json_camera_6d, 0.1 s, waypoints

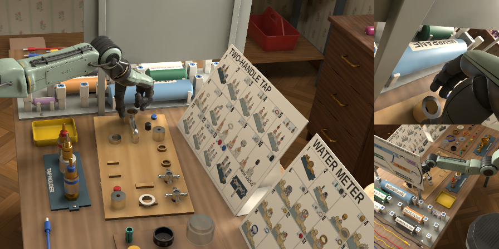R -167 -50 1636, -9 83 55, 66 -36 65, 52, tips 20 20 149, 31 92 151, 8 92 150, -13 48 79. Base. Camera 929, 9 -83 -55
{"arm": {"position": [-0.167, -0.050, 1.636], "rotation": [-0.742, -0.422, 0.520, 0.664, -0.362, 0.654], "gripper": 0.052, "thumb": [0.020, 0.020, 0.149], "index": [0.031, 0.092, 0.151], "middle": [0.008, 0.092, 0.150], "ring": [-0.013, 0.048, 0.079]}, "base": [0.000, 0.000, 0.000]}

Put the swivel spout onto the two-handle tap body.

{"arm": {"position": [-0.168, -0.039, 1.643], "rotation": [-0.739, -0.427, 0.521, 0.667, -0.362, 0.651], "gripper": 0.040, "thumb": [0.020, 0.027, 0.149], "index": [0.030, 0.085, 0.151], "middle": [0.008, 0.086, 0.150], "ring": [-0.013, 0.049, 0.079]}, "base": [-0.001, 0.000, 0.000]}
